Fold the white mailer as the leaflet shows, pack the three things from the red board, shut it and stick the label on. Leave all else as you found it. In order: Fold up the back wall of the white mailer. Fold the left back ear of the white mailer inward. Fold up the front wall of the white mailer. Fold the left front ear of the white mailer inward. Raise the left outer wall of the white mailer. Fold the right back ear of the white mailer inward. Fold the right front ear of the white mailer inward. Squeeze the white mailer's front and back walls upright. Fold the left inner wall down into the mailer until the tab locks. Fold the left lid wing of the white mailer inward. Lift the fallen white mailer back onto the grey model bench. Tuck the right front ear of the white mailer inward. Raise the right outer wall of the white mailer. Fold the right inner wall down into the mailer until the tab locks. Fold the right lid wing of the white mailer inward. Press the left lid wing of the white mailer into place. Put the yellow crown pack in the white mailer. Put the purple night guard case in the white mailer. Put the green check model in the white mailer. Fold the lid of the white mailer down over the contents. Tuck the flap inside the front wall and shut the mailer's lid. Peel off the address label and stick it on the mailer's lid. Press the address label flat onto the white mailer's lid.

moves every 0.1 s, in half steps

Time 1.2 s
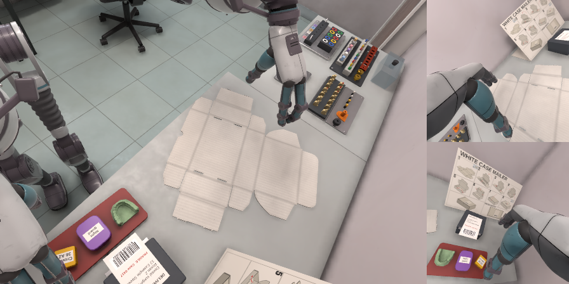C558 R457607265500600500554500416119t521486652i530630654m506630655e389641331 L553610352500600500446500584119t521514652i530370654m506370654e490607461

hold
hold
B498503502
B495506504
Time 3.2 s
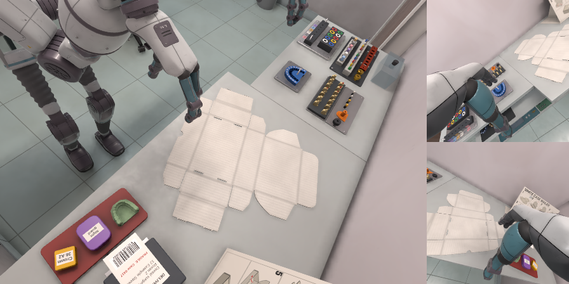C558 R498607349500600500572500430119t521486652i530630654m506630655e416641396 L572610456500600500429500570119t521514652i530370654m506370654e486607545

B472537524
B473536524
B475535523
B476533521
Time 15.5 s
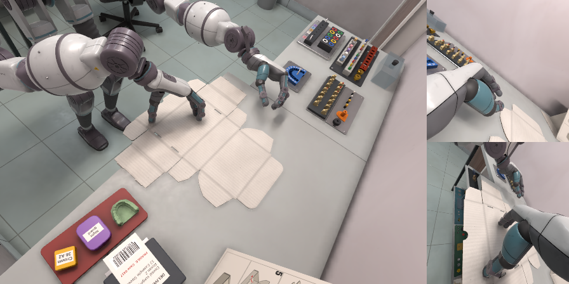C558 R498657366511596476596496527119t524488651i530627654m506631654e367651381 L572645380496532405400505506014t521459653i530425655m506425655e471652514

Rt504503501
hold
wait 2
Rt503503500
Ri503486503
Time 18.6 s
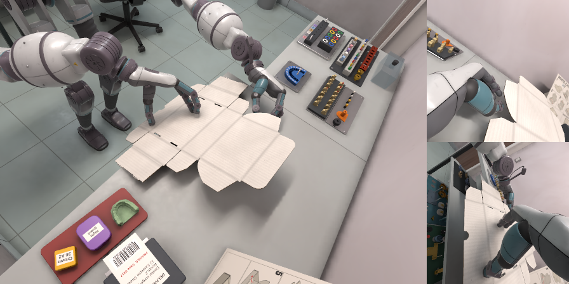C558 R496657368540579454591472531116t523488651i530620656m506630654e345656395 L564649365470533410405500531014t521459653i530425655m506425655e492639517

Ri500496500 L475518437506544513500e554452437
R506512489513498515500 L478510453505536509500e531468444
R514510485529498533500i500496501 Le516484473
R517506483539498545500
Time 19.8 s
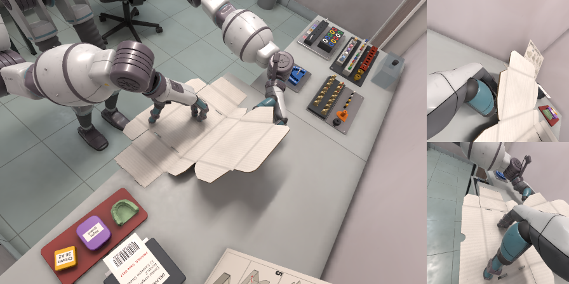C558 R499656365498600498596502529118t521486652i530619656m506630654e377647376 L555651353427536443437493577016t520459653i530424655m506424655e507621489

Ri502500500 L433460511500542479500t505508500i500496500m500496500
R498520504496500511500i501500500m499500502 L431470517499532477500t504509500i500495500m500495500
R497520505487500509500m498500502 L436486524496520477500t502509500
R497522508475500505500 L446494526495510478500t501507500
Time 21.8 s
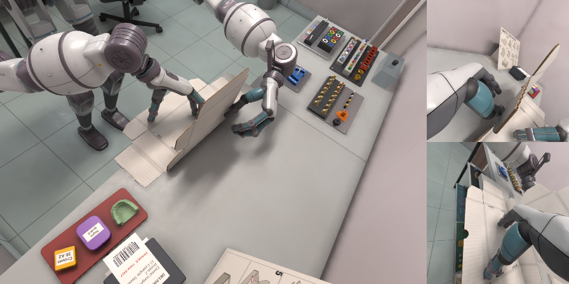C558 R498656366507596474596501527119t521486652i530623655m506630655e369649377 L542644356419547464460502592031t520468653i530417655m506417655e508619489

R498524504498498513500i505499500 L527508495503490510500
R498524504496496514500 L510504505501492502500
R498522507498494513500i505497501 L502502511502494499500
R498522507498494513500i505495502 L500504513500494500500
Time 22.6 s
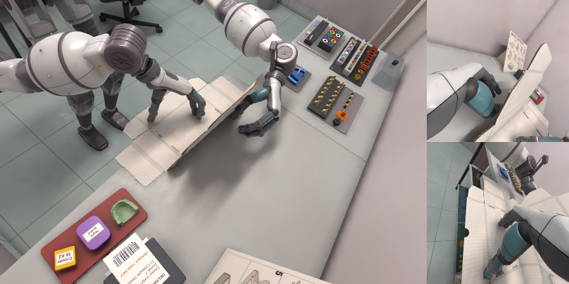C558 R498656366507596474595501530119t521486652i529625655m506630655e368648377 L545645357420544459453499588028t521466653i530418655m506418655e508621492

Ri506490502
Ri506491502 Lt501501500
hold
Ri506490503 L500504500
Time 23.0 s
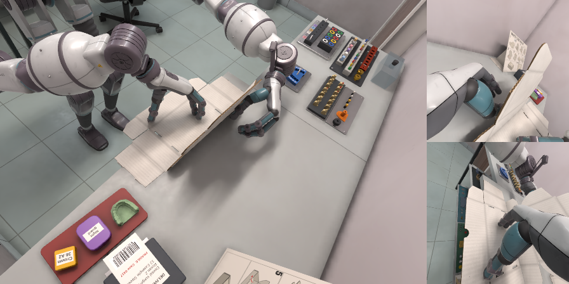C558 R498656366507596474596501530119t521486652i529624655m506630655e368648377 L545645357420544459453499589028t521466653i530418655m506418655e508621492

hold
Ri506490502
Ri507491502
Ri507492502 Lt500502500
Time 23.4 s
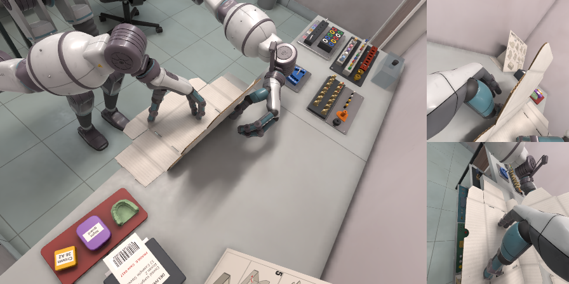C558 R498656366507596474596501530119t521486652i529624655m506630655e368648377 L545645357420544459453499589028t522466653i530418655m506418655e508621492

R498504504496496517500i507492502 L510504499502498499500t500506500i500496500m500496500
R501478504494496521500 L520504499505496496500t500509500i500494500m500494500
R505472490496490517500 L527504501506494495500t500506500
R509482471501480507500i499500500e522478468 L527506503505494493500t500501500
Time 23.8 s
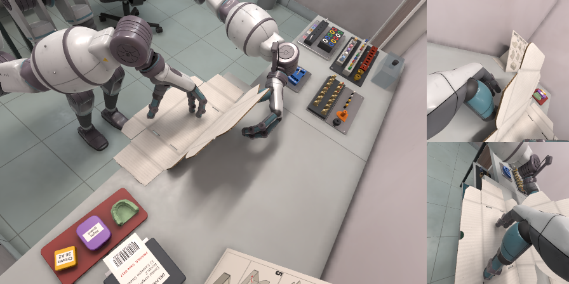C558 R498652366501596472594508532117t521486652i536617657m506630655e374646373 L548646357422547458451498587041t522473653i530413655m506413655e509620492

R507498459506474500500i495510498 L522508507503492495500
R506502458506474498500i495512497 L519508507503492495500
R508500457507474496500 L518508511505492493500
R509502458509474495500i498504499 L517508514505494493500
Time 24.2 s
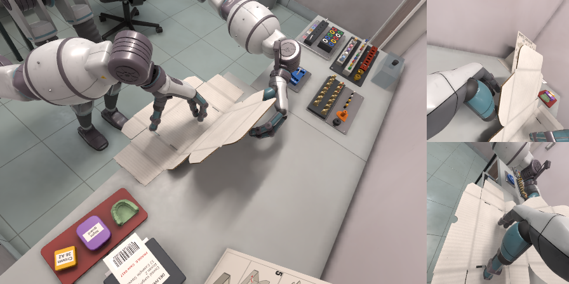C558 R500652359506597476588506548119t521486652i531627654m506630655e374642366 L553647358426551455447498585041t522472653i530412655m506412655e510619495

R509506458509474495500 L516512518503492495500e507498526
R509504458506474495500 L514510519503492495500e506502532
R507506462506478495500 L513510521503492495500
R506514471506482498500 L508514522503492495500
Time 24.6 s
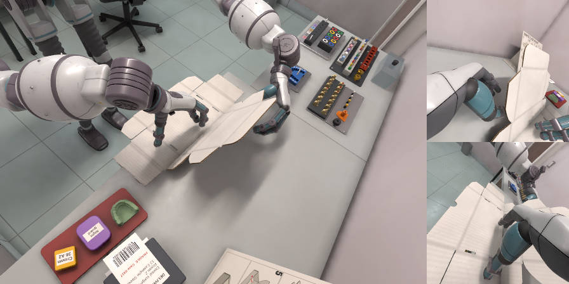C558 R502652349515598484576499565119t521486652i530628654m506630655e376637361 L556649362432556453442498581040t522472653i530412655m506412655e511619501

R504518480504488499500 L510510523503490495500
R502524493 L508508525502490493500
R498530501 L507512526502492493500
R498530501 L507512526502492493500
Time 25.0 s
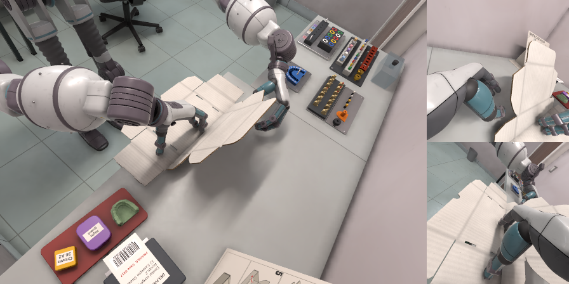C558 R503657347516598487572498569119t521486652i530628654m506630655e376637360 L559651367438560449436499577040t522472653i530412655m506412655e511621508

R498522501 L486504536500492497500t500501500i500499500m500499500
L458498549497494505500
R499520498i501503499 L446498544494496508500
Rt502501500 L450498527492496509500t499500500i500501500e477524556
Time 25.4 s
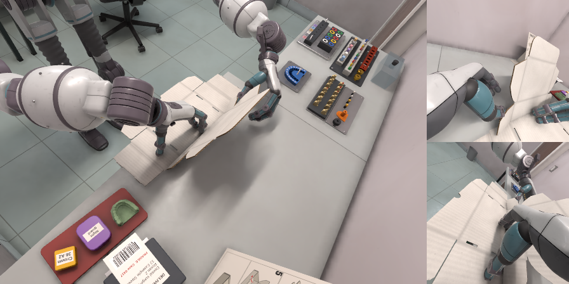C558 R503657347516598486572498569119t520486652i529628654m505630655e376637361 L553651375440559446433500574041t522472653i530411655m506411655e507626522

Ri502503499 L455500509492494509500m500501500e477520538
Rt503501501i502503499 L456502495491492511500e474524525
L461504486491490511500t501500500i500501500
Rt503502501i502504499 L466506476492488509500t502495499i500504499m500502499
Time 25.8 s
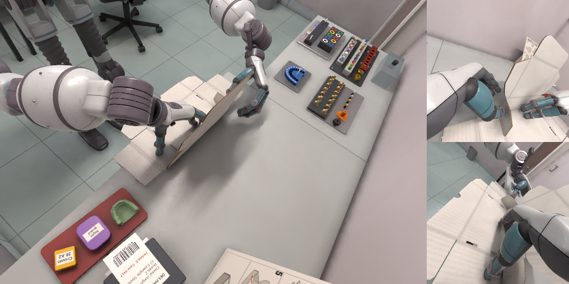C558 R503657347516598486572498569119t520486651i529628654m506631654e376637361 L543650377440551438428500570039t520471653i530412655m506412655e502630528

Rt504502501 L475502471494488505500t502488498i500508498m500504498
L482500470495490504500t502482496i500512497m500507498
Ri502503499m500499500 L489502472498492501500t502486497i500509498
Rt504501500i502503499 L495502475500492500500t501495499i500504500m500502500
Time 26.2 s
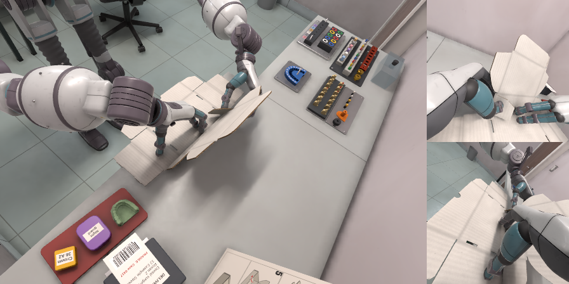C558 R503657347516598486572498569119t520486652i530630653m506631654e376637360 L539650372443547433424500565019t521458651i530421653m506417653e499634527

Rt505501500 L499500480500494500500t501496499i500505499m500503500
L500502484500496500500t501495499i500505499m500504500
Rt505502501 L499502490t501494499i500506499
Rt505503501m500498501 L496502495500498500500t501493498i500505499m500504499
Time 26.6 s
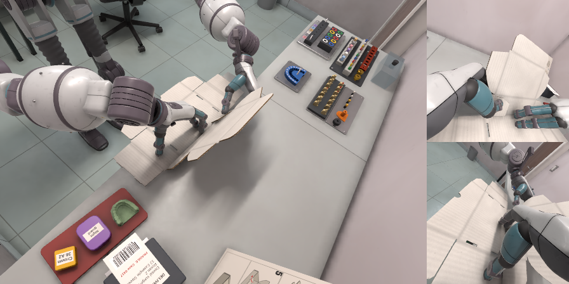C558 R503657347516598486572498569119t521485651i530631653m506631654e376637360 L538650369446547431421500562010t522454650i530426652m506422653e498634525

L494502500t501491498i500507498m500504499
L493502501i500507498
Rt505505501i502501500 L500502494t500497499i500503499m500500501
Rt506505501 L511502491500502500500t500502500i499500500m500497501
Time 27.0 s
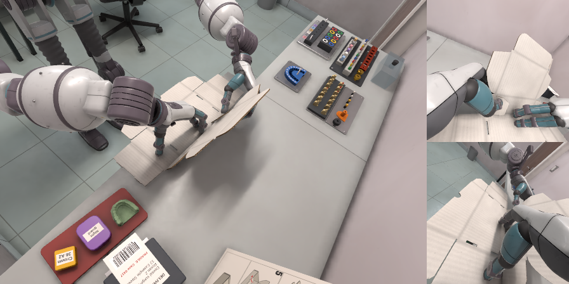C558 R503657347516598486572498569119t521485651i530632653m506631654e376637360 L538650369446547430421500561007t522453650i530426652m506426652e498635526

Rt506506502 L512502495500504500500t500502500i500499500
Ri501499500 L505502506500506500500t500501500m500497500
Rt506505501 L502502517500506500500t500501500i501499500m500497500
Rt506506501i501499500m500497500 L504502523500506500500t500501500i500499500
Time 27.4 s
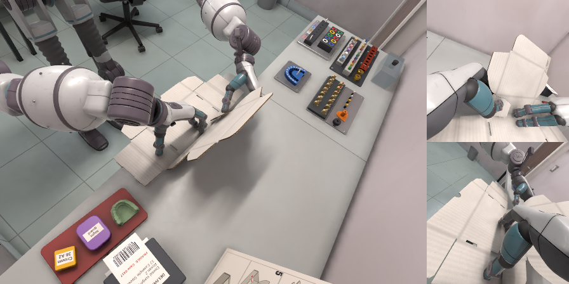C558 R503657347516598486572498569119t521485651i531630653m506631654e376637360 L538650370444547432423500564014t522456650i530423653m506422653e499634526

Rm500497501 L508502525502508499500
Rt506505501 L512502524503510497500i500501499
Ri501500500 L518500521505508496500i500502499
Ri500500501 L520500520505508496500
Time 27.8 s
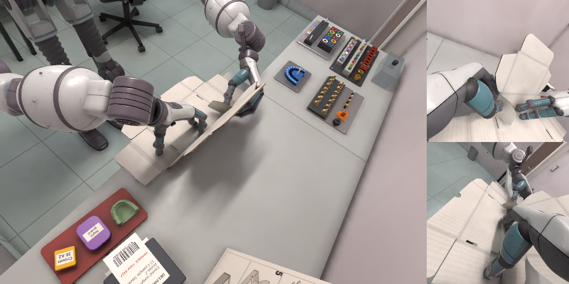C558 R503657347516598486572499570119t522486651i531630653m506630655e376637360 L540650375441549436426500568015t522457650i530422653m506420653e501632529

L520502530508506485500
Rt505505501 L516504547515502469500
L500500555516500457500t500505501i500498501m500498500
Ri500498501 L479496555516502452500t500508502i500496502m500497501
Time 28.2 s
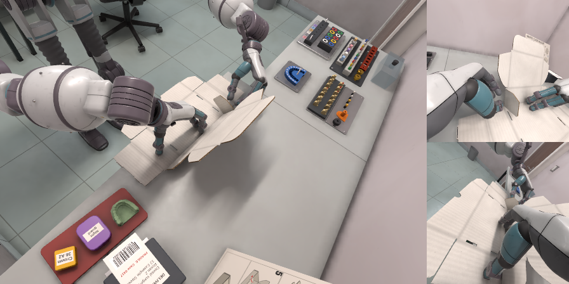C558 R503657347516598486572499570119t522486651i530631653m506630655e376637360 L543650385451565442429509570016t522457650i530423653m506420653e504627538

Rm500498500 L457496548515506450500t500508502i500495501
Ri500497501 L443492541515510447500t500506502i500496501
L428494536516514444500m500499501
Ri500497501 L421492531516514444500t500502501
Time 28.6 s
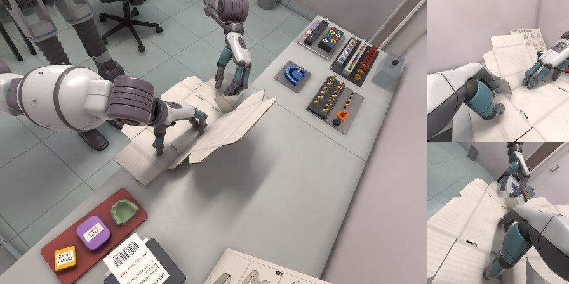C558 R503657347515598485572499570119t522486651i530631653m506630654e376637360 L533650395478585453441527576029t522466653i530417654m506417654e502625551

L412496526516516444500
L408500521514516443500
L404502517514518443500
Rt505505501i500496501 L403506513514518443500
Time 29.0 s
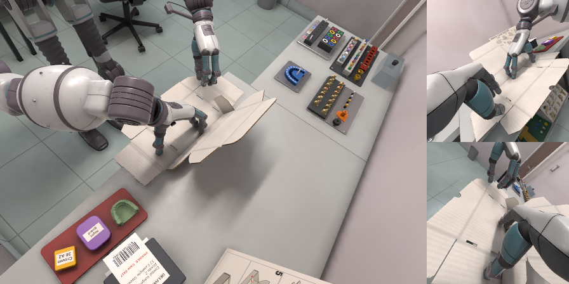C558 R503657347515598486572499570119t522486651i530631653m505630654e376637360 L514649401511592462464539585030t521467653i530417654m506417655e495630557

L406514507514518440500
L408522503512518440500e459530498
L410528496512520440500e456532495
Ri500495501m501497501 L416536491512520440500e451536492
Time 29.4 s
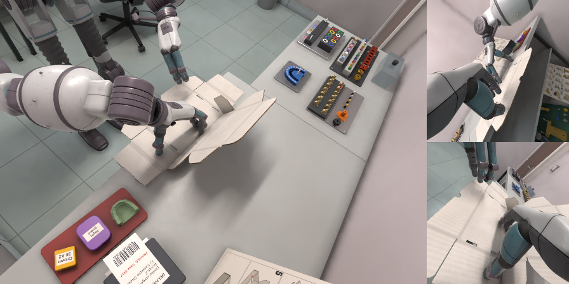C558 R503657347515598486572499570119t522486651i530631653m505630654e376637360 L496652403546582466495541591030t522467653i530417654m506417655e485636557

Ri500494502 L422546483510518441500e449540486
Ri500492503 L429550476510518441500e450538482
Ri500491503 L440556467513518441500e455534473
Ri500490502 L451562458513516441500e462530464
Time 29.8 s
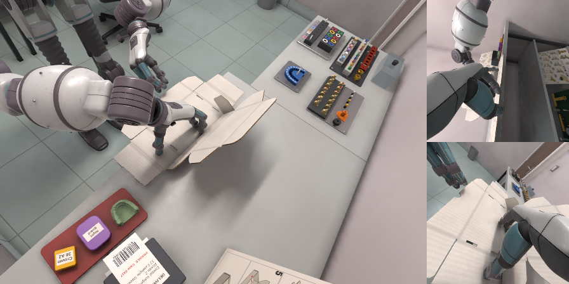C558 R503657347516598486572499569119t522486650i530629654m506630655e376637360 L482659399570562464520532593030t522467653i530417654m506417655e475644553

Ri500491502 L464568449513516444500
Ri500491502m501499500 L473570441514514446500
Rt504505501i500488503 L502552438510510462500
Ri500487503 L533528437
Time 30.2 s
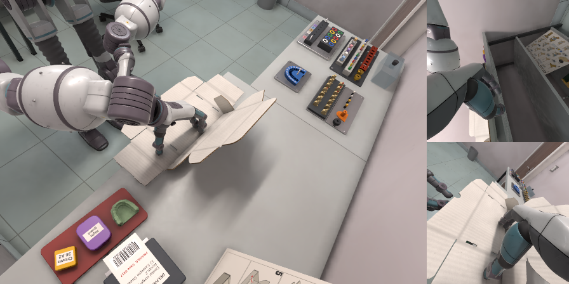C558 R503657347516598486572498569119t522486650i529628653m506629655e376637360 L476672388586533461538511592030t522467653i530417654m506417655e469650542

Ri500485504 L540508455502502499500
Ri500484504m500501500 L523502480
Rm499502500
Ri501486503
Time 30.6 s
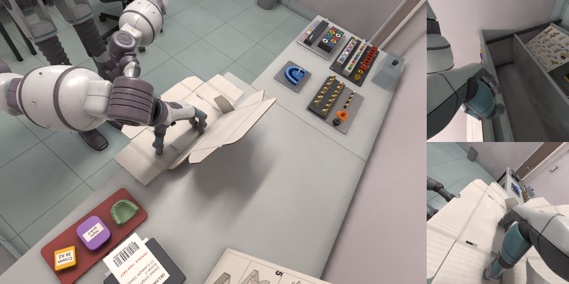C558 R503657347516598487572498570119t522486650i529626655m506629655e376637360 L481673381586530460540508591030t522467653i530417654m506417655e471650537

hold
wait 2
Rt503505501 L502502496
hold
hold
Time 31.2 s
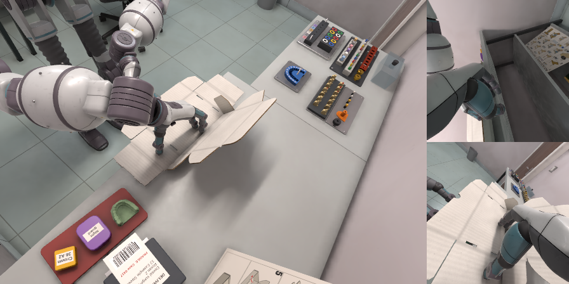C558 R503657347516598487572498569119t522486650i529625655m506630655e376637360 L481673381586531460540509591030t522467653i530417654m506417655e471650537

hold
hold
L483470502501496504500e503500492
L469438503504492507500e503502485
Ri502488502 L480424499505494509500e513498478
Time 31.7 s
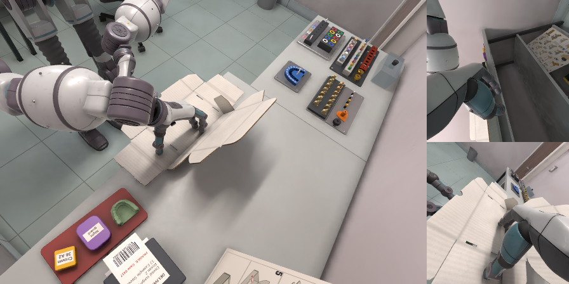C558 R503657347516598487572498569119t522486650i529625655m506630655e376637360 L477666382586534463537508593030t522467653i530417654m506418654e472650535

L502428490503498510500e529490475
Ri502487503 L521434482503500513500m499499500
Ri502485503 L532444475503502513500
Ri502486503 L541456468505502515500
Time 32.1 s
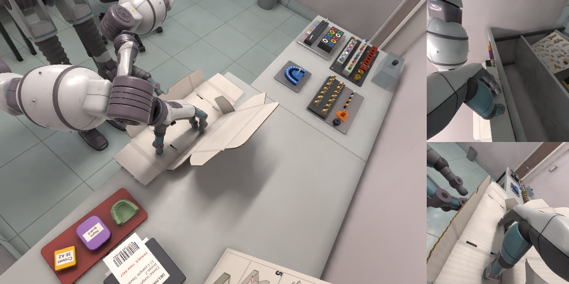C558 R503656347516598486572498569119t522486650i530624655m506630655e376637360 L480655379583541464537508593029t522467653i530417654m506418654e479647529

Ri502488502 L548466464506500516500m499497501
Ri502488503 L552476463506500519500
L554486464507500520500m499496501
L552492468507502520500
